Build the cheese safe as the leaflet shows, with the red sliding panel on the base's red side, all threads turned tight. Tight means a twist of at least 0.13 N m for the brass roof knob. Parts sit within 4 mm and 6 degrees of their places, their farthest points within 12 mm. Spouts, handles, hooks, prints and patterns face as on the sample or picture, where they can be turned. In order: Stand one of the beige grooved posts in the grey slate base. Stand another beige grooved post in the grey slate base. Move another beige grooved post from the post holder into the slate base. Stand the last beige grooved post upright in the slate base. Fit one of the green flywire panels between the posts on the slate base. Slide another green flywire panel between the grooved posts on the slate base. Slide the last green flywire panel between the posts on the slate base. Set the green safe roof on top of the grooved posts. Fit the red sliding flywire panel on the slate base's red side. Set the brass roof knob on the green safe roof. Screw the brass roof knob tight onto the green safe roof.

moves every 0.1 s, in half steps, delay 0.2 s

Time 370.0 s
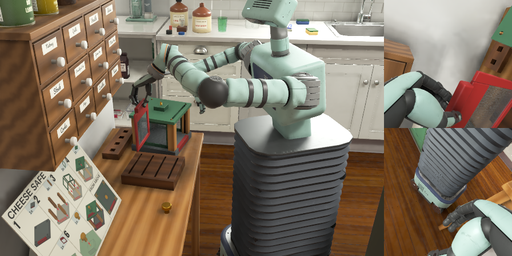C528 R512712717503594534535531411042t513512605i518567605m504567606e567638725 L460638570493594466597498475009t513471604i517450605m503449605e519603512

L561466574500506500500
L554478588500506500500t501483493
L550486600502506501500
L548490603502508501500
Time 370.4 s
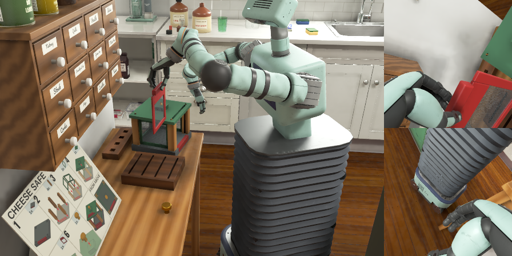C528 R512712717503594534535531411042t513512605i518567605m504567606e567638725 L475628587490594467595500470009t513471604i517449605m503449605e519593522

L547490600502508501500
L539492586502506501500
L533496569502506501500
L524498545
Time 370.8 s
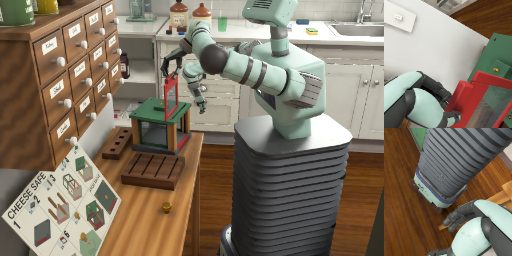C528 R512712717503594534535531411042t513512605i518567605m504567606e567638725 L484627609488594468594500465009t513471604i517449605m503449605e520588540

L513498524
L507498509
L504498500502502501500
hold
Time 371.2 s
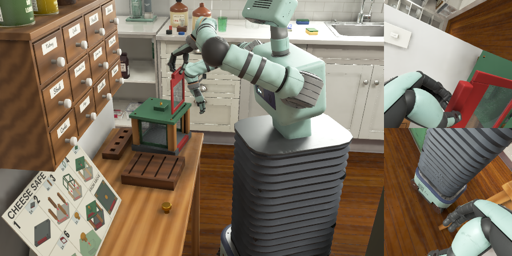C528 R512712717503594534535531411042t513512605i518567605m504567606e567638725 L488627616487594468593501464009t513471604i517449605m503449605e521587546

hold
L504500500
L504506500500502500500
L504510500
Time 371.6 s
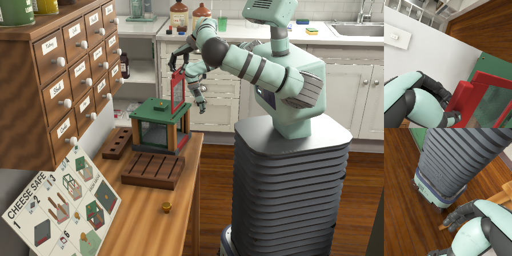C528 R512712717503594534535531411042t513512605i518567605m504567606e567638725 L488628616486594469593501463009t513471604i517449605m503449605e521588546

L503512499
L503510499
L504506498t500483494i500511496
L504502498
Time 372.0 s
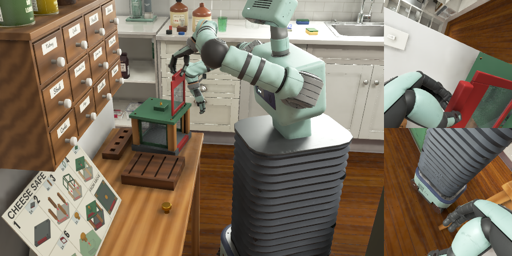C528 R512712717503594534535531411042t513512605i518567605m504567606e567638725 L488631617486594469593501462009t513471604i517449605m503449605e520589546

hold
hold
hold
L503498499500496500500
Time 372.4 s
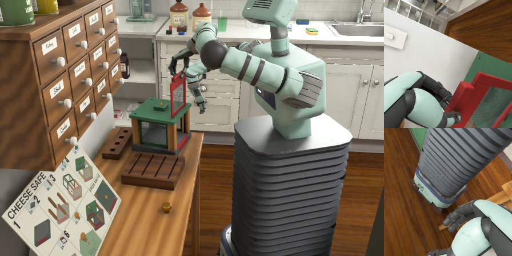C528 R512712717503594534535531411042t513512605i518567605m504567606e567638725 L488632617486594469593501462009t512471604i517450605m503449605e520590546

L503498499499492502500
hold
hold
hold
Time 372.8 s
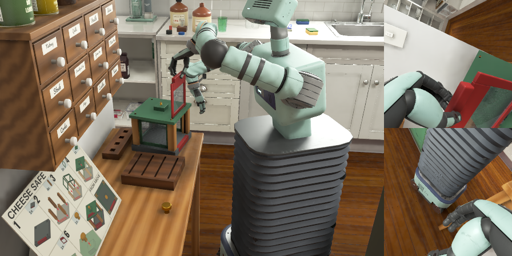C528 R512712717503594534535531411042t513512605i518567605m504567606e567638725 L488632617487594468594501465009t512471604i517450605m503449605e520589547

hold
hold
L503496499498498499500
L503498499498496499500
L503500499
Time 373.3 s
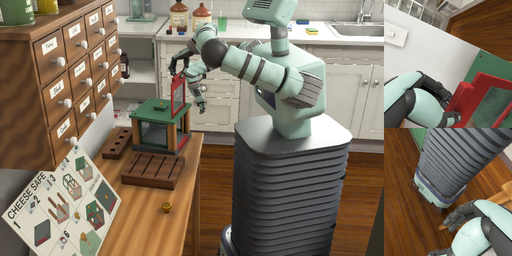C528 R512712717503594534535531411042t513512605i518567605m504567606e567638725 L488632617487594468594501466009t512471604i517450605m503449605e521589548

L503502499
L504506498
L504506498
hold
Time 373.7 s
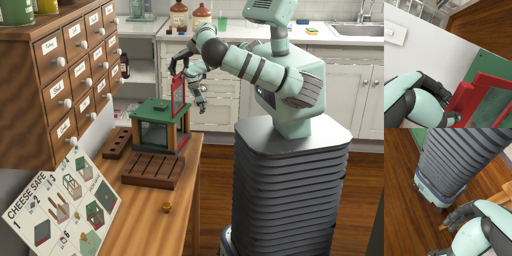C528 R512712717503594534535531411042t513512605i518567605m504567606e567638725 L488633617488594467594501467009t512471604i517450605m503449605e521589548

L503498499
hold
hold
L504500498
